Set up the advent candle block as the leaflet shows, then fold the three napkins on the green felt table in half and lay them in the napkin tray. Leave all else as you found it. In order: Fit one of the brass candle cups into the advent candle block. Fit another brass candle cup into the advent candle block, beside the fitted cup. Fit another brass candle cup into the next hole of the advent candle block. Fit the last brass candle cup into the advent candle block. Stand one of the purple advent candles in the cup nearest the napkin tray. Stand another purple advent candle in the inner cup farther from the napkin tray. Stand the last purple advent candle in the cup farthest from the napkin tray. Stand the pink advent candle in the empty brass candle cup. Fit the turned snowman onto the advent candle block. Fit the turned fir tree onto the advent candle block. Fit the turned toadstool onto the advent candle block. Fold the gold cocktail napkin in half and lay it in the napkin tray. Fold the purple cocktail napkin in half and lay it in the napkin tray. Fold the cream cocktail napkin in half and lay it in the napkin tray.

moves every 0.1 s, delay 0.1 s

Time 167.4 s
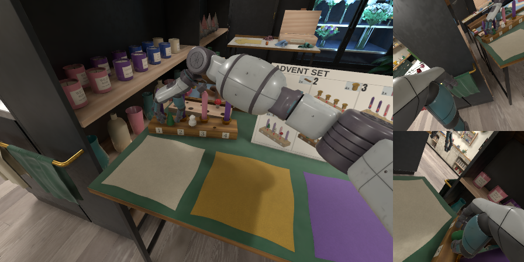C537 R474592392495599510400495502035t521530653i530586655m506585655e584558315 L353571295500600501493501400119t521513652i530370654m506370654e339587183 E504537

R500492500
R500483500e500488502
R499472499e500483503
R500467498e499481503
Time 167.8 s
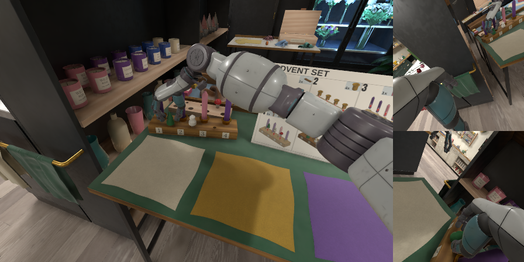C537 R474590392495599510400495502035t521530653i530586655m506585655e584556315 L353571295500600501493501400119t521513652i530370654m506370654e339587182 E504537

R499461495e499480503
R499458493e501477502
R499462493
R499466496500501500500
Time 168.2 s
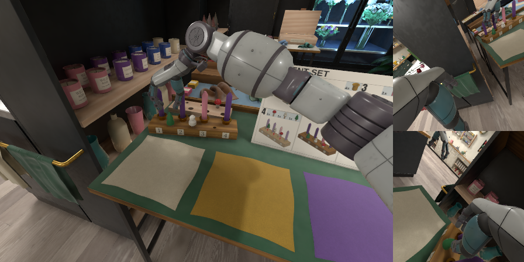C537 R474576390495599511400495502035t521530653i530586655m506585655e584548316 L353571295500600501493501400119t521513652i530370654m506370654e339587183 E504537

R498471501500504499500
R498476507500509498500
R499479513501514498500
R500482516502518497500
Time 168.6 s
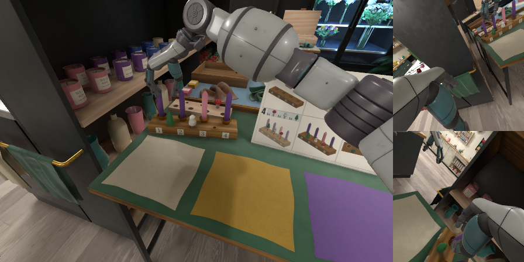C537 R474561390497599511400496508035t521530653i530586655m506585655e583540317 L353571295500600501493501400119t521513652i530370654m506370654e339587183 E504537

R502485518502520497500e499476500
R503489518502520498500t500499500i500501500m500501500
R509494517501518499500
R515498516501516499500m500501500
